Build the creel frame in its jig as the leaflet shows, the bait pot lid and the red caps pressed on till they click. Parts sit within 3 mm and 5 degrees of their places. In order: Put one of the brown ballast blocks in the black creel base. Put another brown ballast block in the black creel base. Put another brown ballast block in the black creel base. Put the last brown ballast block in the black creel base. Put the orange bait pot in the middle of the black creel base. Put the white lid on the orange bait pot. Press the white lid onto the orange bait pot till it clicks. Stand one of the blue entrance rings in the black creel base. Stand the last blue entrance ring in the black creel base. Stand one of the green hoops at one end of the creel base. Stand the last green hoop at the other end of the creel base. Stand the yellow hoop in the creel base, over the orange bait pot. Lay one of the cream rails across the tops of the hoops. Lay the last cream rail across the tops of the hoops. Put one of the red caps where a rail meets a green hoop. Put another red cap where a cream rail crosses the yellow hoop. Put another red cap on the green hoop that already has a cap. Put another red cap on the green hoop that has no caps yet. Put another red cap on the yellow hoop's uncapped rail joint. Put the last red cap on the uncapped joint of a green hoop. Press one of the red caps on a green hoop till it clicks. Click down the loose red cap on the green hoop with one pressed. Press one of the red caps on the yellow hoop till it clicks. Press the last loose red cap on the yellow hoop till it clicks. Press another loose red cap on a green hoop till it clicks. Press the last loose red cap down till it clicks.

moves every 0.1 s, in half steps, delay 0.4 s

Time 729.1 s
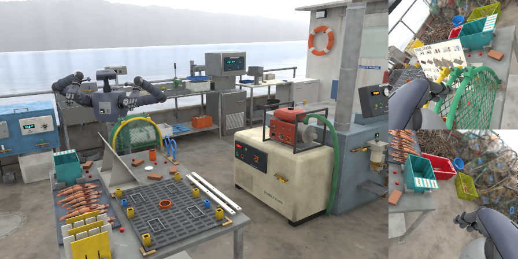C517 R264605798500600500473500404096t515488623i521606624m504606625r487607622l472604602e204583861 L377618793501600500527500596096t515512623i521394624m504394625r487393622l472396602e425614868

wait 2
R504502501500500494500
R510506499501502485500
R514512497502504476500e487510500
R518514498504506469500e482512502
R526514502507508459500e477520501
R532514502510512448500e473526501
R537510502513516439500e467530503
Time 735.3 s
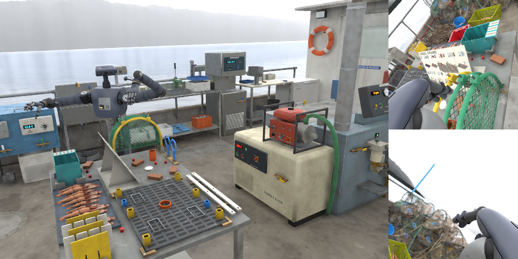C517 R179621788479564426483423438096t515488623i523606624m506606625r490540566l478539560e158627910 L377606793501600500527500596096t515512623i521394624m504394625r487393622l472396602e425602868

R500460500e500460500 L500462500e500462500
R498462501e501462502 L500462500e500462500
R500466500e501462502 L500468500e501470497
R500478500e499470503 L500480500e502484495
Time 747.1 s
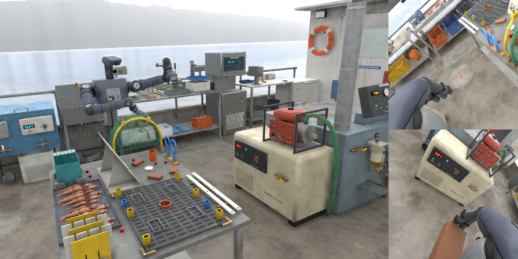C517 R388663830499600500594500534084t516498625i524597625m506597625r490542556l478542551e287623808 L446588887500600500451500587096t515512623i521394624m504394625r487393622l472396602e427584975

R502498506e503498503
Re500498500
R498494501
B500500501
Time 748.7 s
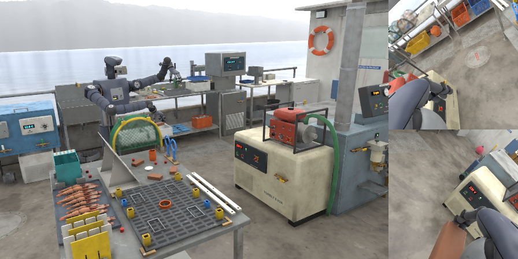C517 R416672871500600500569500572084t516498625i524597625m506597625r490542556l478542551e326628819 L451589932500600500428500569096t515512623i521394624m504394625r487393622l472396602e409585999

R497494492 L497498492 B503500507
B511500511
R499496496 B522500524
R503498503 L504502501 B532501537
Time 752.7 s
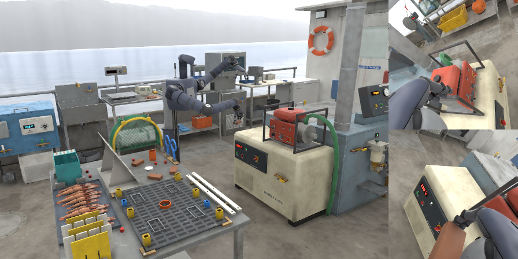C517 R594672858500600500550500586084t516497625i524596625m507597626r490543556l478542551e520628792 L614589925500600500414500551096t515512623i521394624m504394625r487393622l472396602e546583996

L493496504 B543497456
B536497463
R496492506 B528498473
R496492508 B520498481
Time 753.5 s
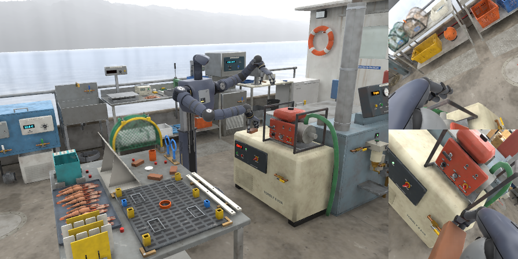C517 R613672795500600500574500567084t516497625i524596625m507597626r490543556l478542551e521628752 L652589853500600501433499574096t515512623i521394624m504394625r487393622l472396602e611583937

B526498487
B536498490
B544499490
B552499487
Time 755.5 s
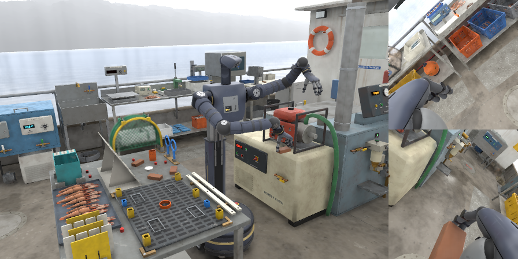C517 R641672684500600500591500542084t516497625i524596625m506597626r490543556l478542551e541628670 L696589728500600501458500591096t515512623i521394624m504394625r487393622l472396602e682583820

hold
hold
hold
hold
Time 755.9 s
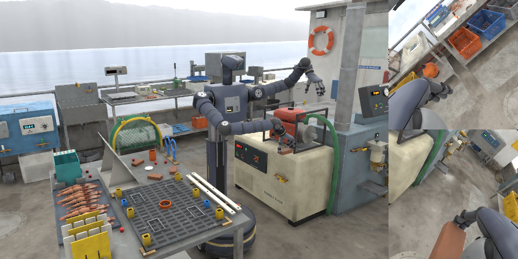C517 R642672680500600500591500541084t515497625i524596625m506597626r490543556l478542551e542628665 L697589724500600500459500591096t515512623i521394624m504394625r487393622l472396602e685584813

hold
hold
B501500500
B505500498
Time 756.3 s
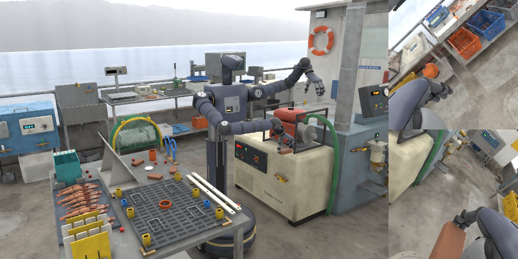C517 R642672680500600500591500541084t515497625i524596625m506597626r490543556l478542551e541628666 L696589723500600500459500591096t515512623i521394624m504394625r487393622l472396602e685584813

B513500495
B522500491
B531500487
B539499483
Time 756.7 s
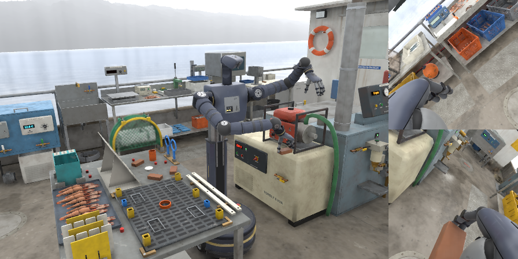C517 R641672680500600500591500541084t516497625i524596625m506597626r490543556l478542551e541628665 L696588724501600500459500591096t515512623i521394624m504394625r487393622l472396602e685584813

B546499481
B552499480
B558499480
L499500498 B562498477
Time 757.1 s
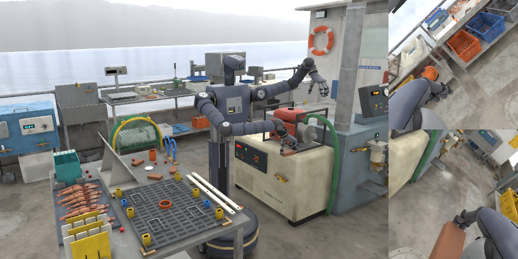C517 R643672671500600499592500540084t516497625i524596625m506597626r490543556l478542551e543628658 L699588714501600500461500592096t515512623i521394624m504394625r487393622l472396602e689584802

R499496498 L499500496 B566498476
B569498476
B570498477
B570498476
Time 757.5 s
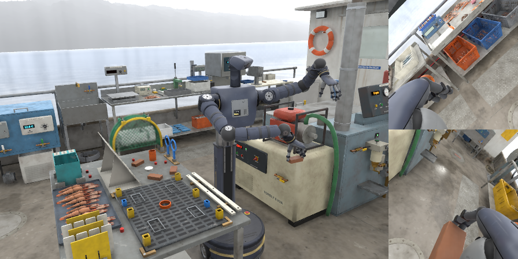C517 R646672645500600500594500534084t515497625i524596625m506597626r490543556l478542551e545628638 L704588684501600500466500594096t515512623i521394624m504394625r487393622l472396602e699584774

B569498477
B567498477
B563499478
B559499480
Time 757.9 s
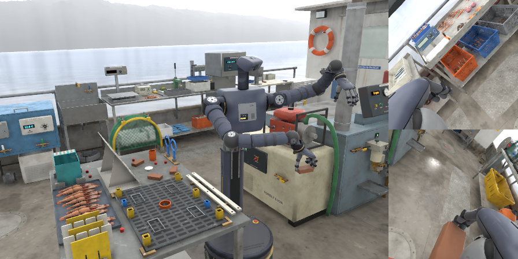C517 R647672605500600500597500526084t515497625i524596625m506597626r490543556l478542551e546628611 L708589639500600500474500597096t515512623i521394624m504394625r487393622l472396602e710583735

B554499481
B548499482
L498498507 B540499486
B533499489
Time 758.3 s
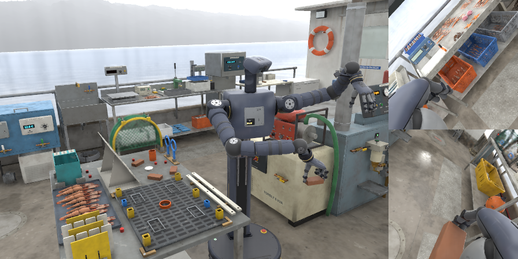C517 R646672572500600500598500519084t515497625i524596625m506597626r490543556l478542551e545628585 L709589602500600500481500598096t515512623i521394624m504394625r487393622l472396602e718583696

B525499492
B516500495
B507500498
B501500496
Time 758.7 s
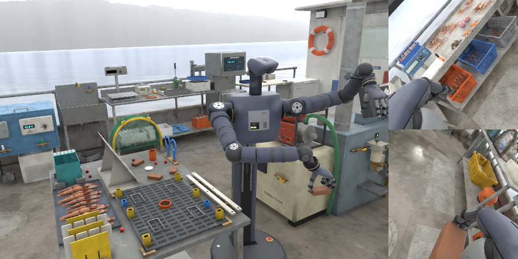C517 R643672549500600500599500514084t515497625i524596625m506597626r490543556l478542551e543628566 L708589576500600501486500599096t515512623i521394624m504394625r487393622l472396602e722584668

B500500490
B501500480
B501500471
L495500491 B501500463
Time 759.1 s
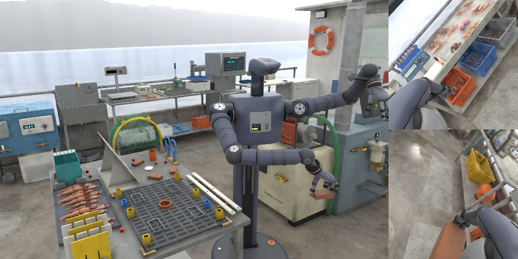C517 R642672543500600500599500513084t515497625i524596625m506597626r490543556l478542551e542628559 L708589568500600501488500599096t515512623i521394624m504394625r487393622l472396602e723584658

R495496498 B502500456
B503500449
B503500443
L496498501 B502499437
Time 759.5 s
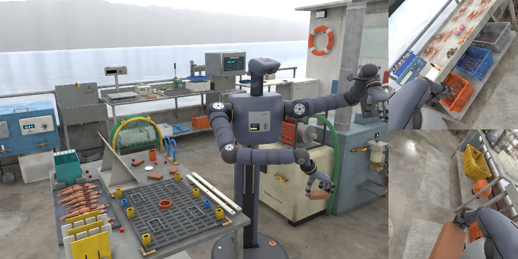C517 R635672540500600500600500506084t515497625i524596625m506597626r490543556l478542551e537628561 L702589561500600500494500600096t515512623i521394624m504394625r487393622l472396602e722584650

B502499432
B503499427
R496494501 L497498503 B504499424
B504499421
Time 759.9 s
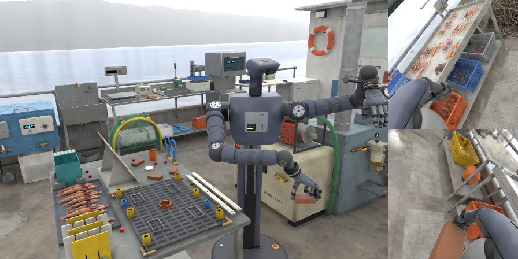C517 R615672532500600500600500490084t515497625i524596625m506597626r490543556l478542551e523628568 L684588542500600500510500599096t515512623i521394624m504394625r487393622l472396602e720583629

B503499419
B503499418
L499498504 B503499418
B503499419
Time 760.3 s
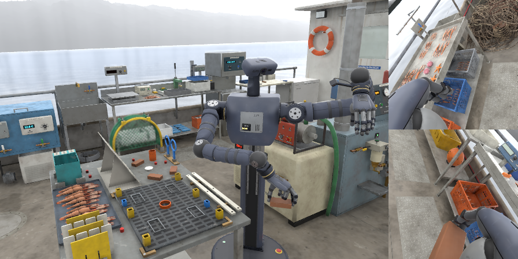C517 R589672527500600500596500471084t515497625i524596625m506597626r490543556l478542551e504628582 L659588523500600500529500596096t515512623i521394624m504394625r487393622l472396602e710583598

B503499421
B503499424
B503499427
B503499431
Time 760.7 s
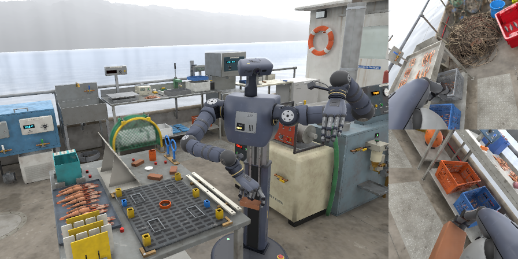C517 R552672529500600500584500445084t515497625i524596625m506597626r490543556l478542551e488628603 L618589506501600500555500584096t515512623i521394624m504394625r487393622l472396602e691583568

Ri498481501m501487499 B503499437
R503494501 B502499443
B502499449
L505498502 B501499456
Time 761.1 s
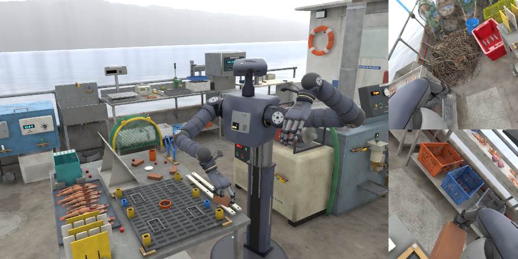C517 R523672538500600500569500428084t515497625i524596625m506597626r490543556l478542551e477628625 L582589501501600500572500569096t515512623i521394624m504394625r487393622l472396602e666583544

R503494501 B501499464
B501499472
R504494501 L504498501 B501499480
B500499489
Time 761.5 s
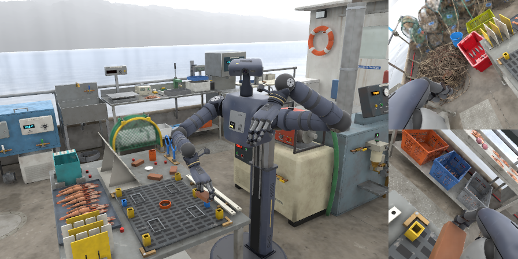C517 R503672549500600500556500417084t515497625i523596625m506597626r490543556l478542551e473628643 L556589502501600500583500556096t515512623i521394624m504394625r487393622l472396602e645583530

L504500501
hold
hold
hold
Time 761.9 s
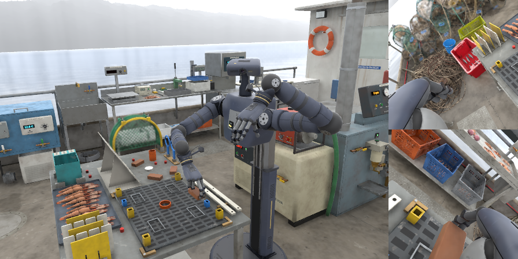C517 R495672555500600500549500413084t515497625i523596625m506597626r490543556l478542551e472628653 L544588504501600500587500549096t515512623i521394624m504394625r487393622l472396602e633583524

hold
R495520510500502500500 B500500500
R491548518500504500500
R492572520500504500500
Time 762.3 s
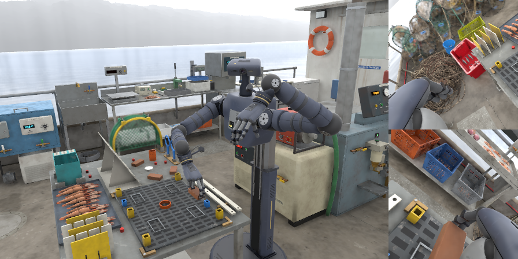C517 R496672555500600500549500413084t515497625i523596625m506597626r490543556l478542551e472628653 L544589504500600500587500549096t515512623i521394624m504394625r487393622l472396602e632584524

R493578515
R495568510500502500500
R499546504
R503520501
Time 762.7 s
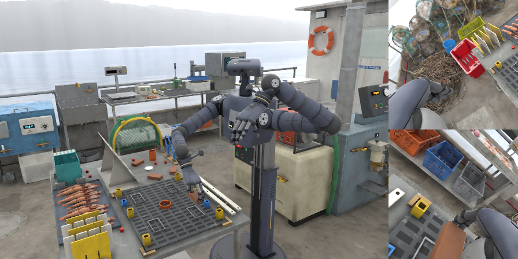C517 R494679557500600500548500412084t515497625i523596625m507597626r490543556l478542551e472631655 L544589504500600500587500549096t515512623i521394624m504394625r487393622l472396602e632584524

hold
hold
R500494500
hold
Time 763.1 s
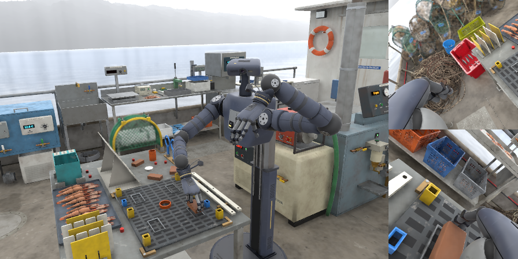C517 R493693559500600500546500411084t515497625i523596625m507597626r490543556l478542551e475638658 L544589504500600500587500549096t515512623i521394624m504394625r487393622l472396602e632584524

R501496502
R503508503499500503500
R501520504
R501522504
R501518502
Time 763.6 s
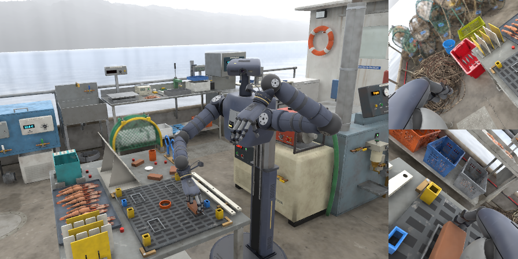C517 R493694559500600500547500412084t515497625i523596625m507597626r490543556l478542551e476639657 L544589504500600500587500549096t515512623i521394624m504394625r487393622l472396602e632584524

hold
R500500500
hold
hold
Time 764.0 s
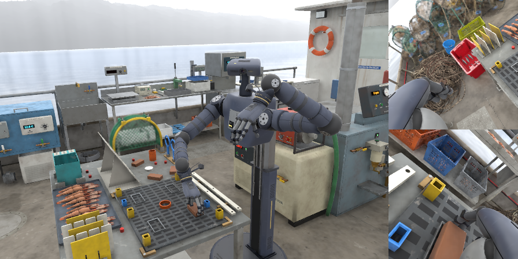C517 R493697559499600500547500412084t515497625i523596625m507597626r490543556l478542551e477641658 L544589504500600500587500549096t515512623i521394624m504394625r487393622l472396602e632584524

R501500502t501522501i499486501m500490499
Rt500508501i500495501m500497500
Rt500499500i500501500m500501500
Rt500498500i500502500m500502500
Rt500497500i500503500m500503500
Rt500497500i499500501m500504500
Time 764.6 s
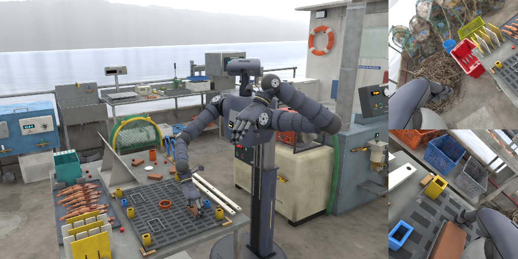C517 R494699559499600499547500411086t515496624i524597625m506597625r490543556l478542551e477641658 L544588504500600500587500549096t515512623i521394624m504394625r487393622l472396602e632584524

R500500500t500494499i500504500m500507500r500500503l500498504
Rt500496499i500506499r500499504l500499503
Rm500504500r500498507l501498505
hold
Rr499501503l500500502
Rr500500502l500500502
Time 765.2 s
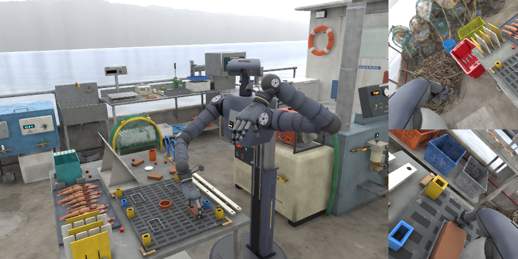C517 R494699559499600499547500411096t515491624i523600626m507602626r490543557l478541551e477641658 L544588504500600500587500549096t515512623i521394624m504394625r487393622l472396602e632584524

R500496500r500500502
R500478500l500500502e490486501
R499458503r500499501l500500502e482476504
R493442511500504500500r500499501
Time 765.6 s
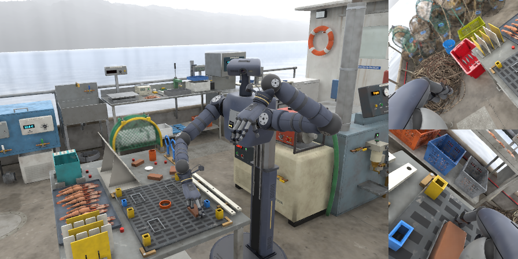C517 R494699559499600499547500412096t515488623i524605624m507606626r490541563l478540556e477641658 L544588504500600500587500549096t515512623i521394624m504394625r487393622l472396602e632584524

R488436515500508500500
R491458511500506500500
hold
R501500502
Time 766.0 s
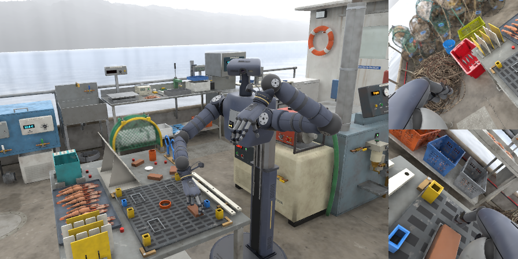C517 R493693559499600499546500411096t515488623i524605624m507606626r490540565l478540559e475639658 L544588504500600500587500549096t515512623i521394624m504394625r487393622l472396602e632584524

R500500500
R496496506500502500500t500504501i500496501m500496500
R477478531500516500500t500511501i500488501m500488500
R455456560500528500500t500511501i500487501
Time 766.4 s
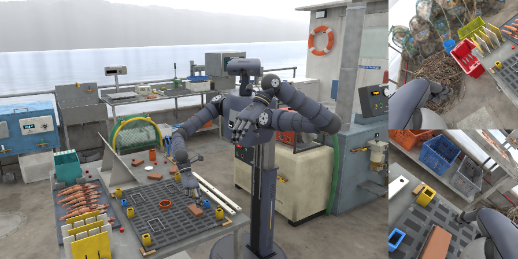C517 R492686561499600499543500410096t515488623i524605624m507606626r490540566l478539559e472635661 L544588504500600499587500549096t515512623i521394624m504394625r487393622l472396602e632584524

R443448574500536500500t500512500i500489500m500489500
R440450578500538500500t500503501i500501500m500499500
R442454577500536500500t500512500i500496500m500494499r500500498l501500499
R443454574500536500500t500501500i500501500m500499500r500501500l501500500e477474582
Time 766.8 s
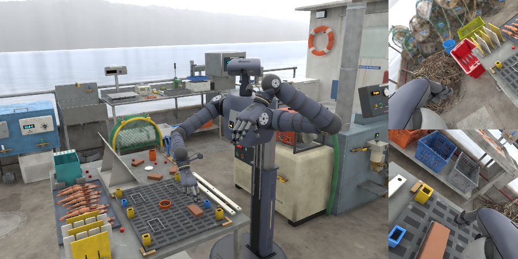C517 R489683565499600500536500407087t515496624i524596626m507598626r490540566l478539559e470635664 L544589504500600500587500549096t515512623i521394624m504394625r487393622l472396602e632584524

R443454574502538499500t500511500i500495500m500494500r500500499l501500499
R442456577502538499500t500498499i500499499m500498500r500500501l500500501
R442462579502536499500t500505500i500499500m500496500
R443466581500536500500t500496500i500500499m500499500
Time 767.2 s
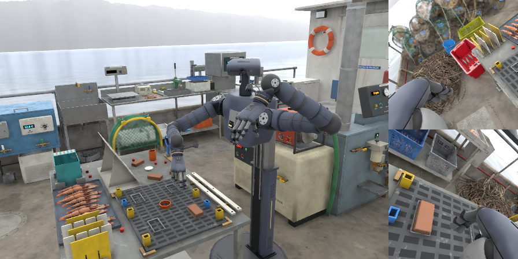C517 R476672582498600499509499400069t515507625i524590626m506591625r490540565l479539559e463631683 L544588504500600500587500549096t515512623i521394624m504394625r487393622l472396602e632584524

R446472582500536500500t500497500i500499500
R446480584502536499500i500499500m500501500
R445488586501538497500
R446494588500538500500
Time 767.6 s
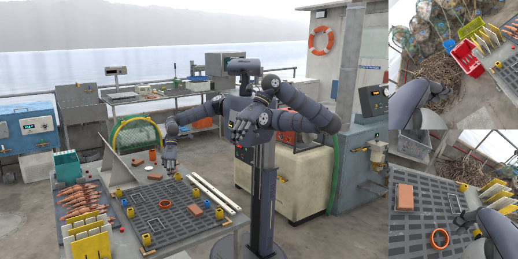C517 R463663599498600500481500402063t515510625i524589626m506587625r490540566l479539560e461626700 L544588504500600500587500549096t515512623i521394624m504394625r487393622l472396602e632584524

R446500590500536500500e523476579
R447504592500536500500
R447506592500536500500
R447506592502538499500
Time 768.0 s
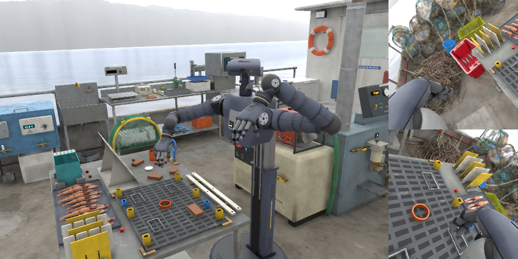C517 R451659618499600500454500411067t515506625i523588625m506588625r490540566l479539560e463623717 L544588504500600500587500549096t515512623i521394624m504394625r487393622l472396602e632584524

R447504592502538499500
R447504592500536500500
R448504594500536500500
R448506594500538500500
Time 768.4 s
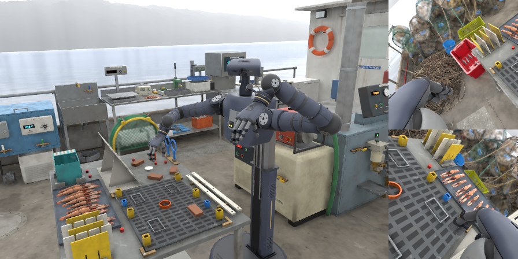C517 R440660638499600500431499428067t515506625i523588625m506588625r490540566l479539560e469618734 L544588504500600500587500549096t515512623i521394624m504394625r487393622l472396602e632584524

R449510591500538500500
R449512587500536500500
R451516585500536500500
R452522582500538500500
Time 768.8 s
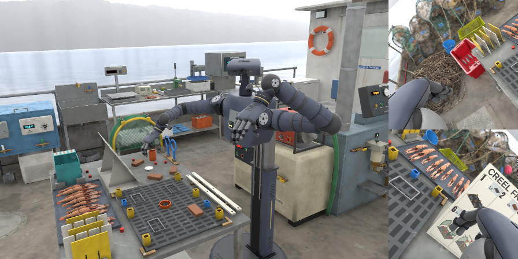C517 R428661659500600500414500450067t515506625i523588625m506588625r490540566l479539560e476613746 L544588504500600500587500549096t515512623i521394624m504394625r487393622l472396602e632584524

R455528579502538499500
R456534576503536501500
R458540574501536502500
R457544572500538500500
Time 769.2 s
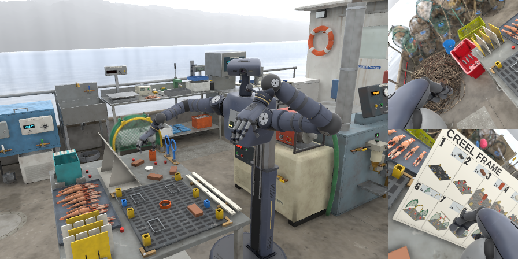C517 R417664678500600499403500476067t515506625i523588625m506588625r490540566l479539560e482609753 L544588504500600500587500549096t515512623i521394624m504394625r487393622l472396602e632584524

R458546569500538500500e494506494
R459546567500538500500
R459544567501536502500
R462548568500536500500
